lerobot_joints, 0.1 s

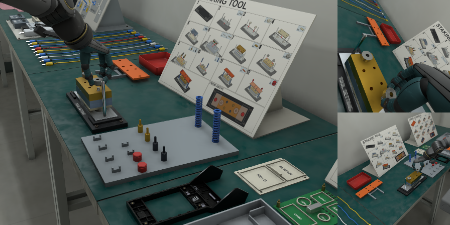R joints 83 66 81 135 -104 35 42, 434 8 102, 1 0 -100, 92 39 1, 19, tips 13 23 104, 18 54 105, 4 54 106. Torso joints 582. Base. Camera 176 -869 434, 42 81 -42, 89 -46 1
{"j1.pos": 83.4, "j2.pos": 66.0, "j3.pos": 80.7, "j4.pos": 135.1, "j5.pos": -104.5, "j6.pos": 34.9, "j7.pos": 41.6, "grip.pos": 23, "thumb_x.pos": 13.1, "thumb_y.pos": 23.0, "thumb_z.pos": 104.4, "index_x.pos": 18.0, "index_y.pos": 54.0, "index_z.pos": 105.3, "middle_x.pos": 3.6, "middle_y.pos": 54.3, "middle_z.pos": 105.6, "t1.pos": 581.8, "forward.pos": 0.0, "left.pos": 0.0, "turn_left.pos": 0.0}

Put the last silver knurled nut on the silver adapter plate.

{"j1.pos": 83.4, "j2.pos": 66.0, "j3.pos": 80.7, "j4.pos": 135.1, "j5.pos": -104.4, "j6.pos": 34.9, "j7.pos": 41.5, "grip.pos": 4, "thumb_x.pos": 13.1, "thumb_y.pos": 30.2, "thumb_z.pos": 102.4, "index_x.pos": 17.8, "index_y.pos": 50.8, "index_z.pos": 104.4, "middle_x.pos": 3.7, "middle_y.pos": 50.3, "middle_z.pos": 103.8, "t1.pos": 581.8, "forward.pos": 0.1, "left.pos": 0.1, "turn_left.pos": 0.0}
